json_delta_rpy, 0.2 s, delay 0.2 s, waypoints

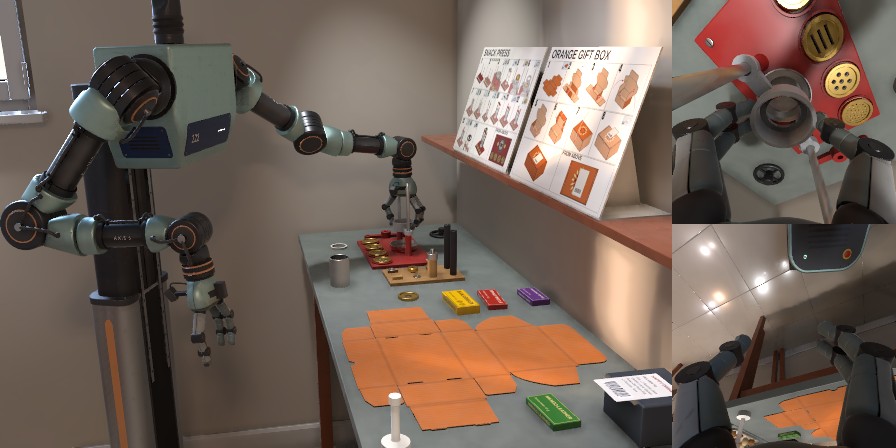R 216 -249 81, 14 0 -99, 0 100 0, 74, tips 0 -46 145, 12 45 147, -12 45 147. L 448 673 99, 1 0 -100, -95 30 -1, 60, tips 0 39 142, 12 -37 143, -12 -38 143. Base. Camera 765 -1404 645, -24 94 -25, 97 24 -4

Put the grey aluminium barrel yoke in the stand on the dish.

{"right": {"position": {"x": -0.6, "y": -0.7, "z": 0.5}, "rotation": {"roll": 0.1, "pitch": -0.2, "yaw": -0.4}, "thumb": {"thumb_x": 0.0, "thumb_y": -0.2, "thumb_z": 0.0}, "index": {"index_x": 0.0, "index_y": 0.3, "index_z": 0.0}, "middle": {"middle_x": 0.0, "middle_y": 0.3, "middle_z": 0.0}}, "left": {"position": {"x": 0.2, "y": -0.4, "z": -1.7}, "rotation": {"roll": 0.0, "pitch": 0.2, "yaw": -0.3}, "grip": 0.52, "thumb": {"thumb_x": 0.0, "thumb_y": 2.7, "thumb_z": 3.1}, "index": {"index_x": 0.0, "index_y": -2.2, "index_z": 3.8}, "middle": {"middle_x": 0.0, "middle_y": -2.2, "middle_z": 3.8}}, "base": {"forward": -0.2, "left": -0.4, "turn_left": -0.1}}
